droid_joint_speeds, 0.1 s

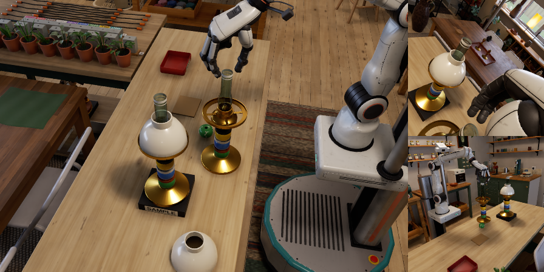R joints -19 -7 88 -18 74 -24, 544 197 411, -1 0 -100, 93 38 -1, 43, tips 21 34 177, 34 98 178, 9 99 178, -14 59 84, -31 57 76. Torso joints 439. Base. Camera 459 1119 1052, 11 -70 -71, -98 -18 2

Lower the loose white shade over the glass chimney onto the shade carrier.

[-0.48, 0.18, -0.21, -0.26, 0.01, 0.41, 0.65, -0.001, -0.061, 0.000, 0.000, 0.059, 0.001, 0.000, 0.062, 0.000, 0.000, 0.013, -0.003, 0.000, 0.013, -0.006, -0.001, 0.000, 0.000, 0.00]
